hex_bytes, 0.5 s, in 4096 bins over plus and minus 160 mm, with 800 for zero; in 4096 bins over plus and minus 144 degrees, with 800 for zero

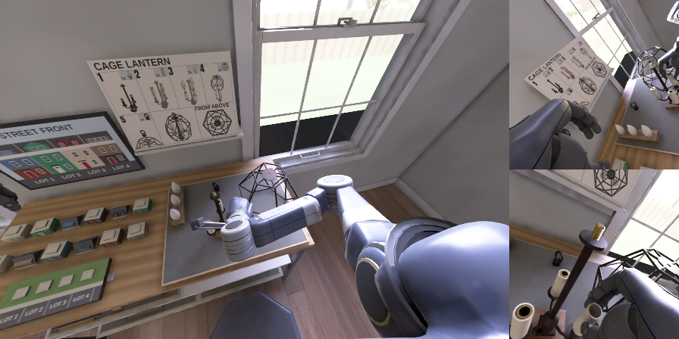R -75 556 287, -18 97 17, 10 -16 98, 16, tips 16 30 124, 24 61 125, 6 61 125, -10 43 56, -22 42 51. L -511 312 160, 19 94 28, -53 34 -78, 36, tips 15 -21 124, 23 -73 126, 7 -72 125, -10 -40 66, -21 -39 59. Base. Camera 707, 0 74 68, 100 0 0

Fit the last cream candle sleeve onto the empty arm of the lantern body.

7CB7D19108018007FDF9D7EF75E82E81184B8128048498178008008008008008008008008008008008009F0800800800800800800800800800800800800800800800800800800
